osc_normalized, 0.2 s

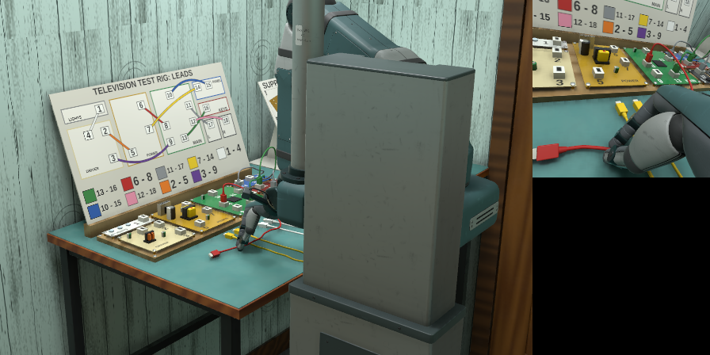R 131 492 16, -32 28 -90, 66 75 0, 0, tips 15 37 125, 16 53 126, 7 44 66. Base. Camera -1073 -563 698, 74 60 -31, 63 -78 0

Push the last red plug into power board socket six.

[0.000, 0.000, 0.000, 0.000, 0.000, 0.000, 0.71, -0.002, -0.042, 0.002, -0.003, 0.054, 0.000, -0.006, -0.005, 0.014, 0.000, 0.000, 0.000]
